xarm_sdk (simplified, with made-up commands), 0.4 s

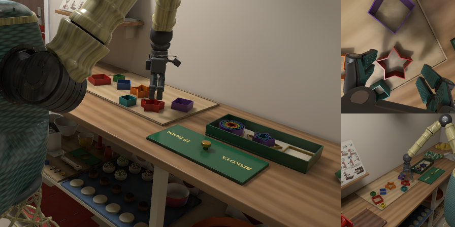R 633 -206 79, 0 -1 -100, -91 -42 1, 93. Base. Camera -545 -835 533, 84 40 -37, 46 -88 9
arm.set_servo_cartesian([632.6, -206.1, 78.7, 179.7, -0.4, -65.2])
arm.set_gripper_position(709)
base.move(0.0, 0.0, 0.0)

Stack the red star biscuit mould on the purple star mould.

arm.set_servo_cartesian([635.2, -192.7, 71.9, 180.0, 0.0, -65.1])
base.move(0.2, 0.1, 0.0)
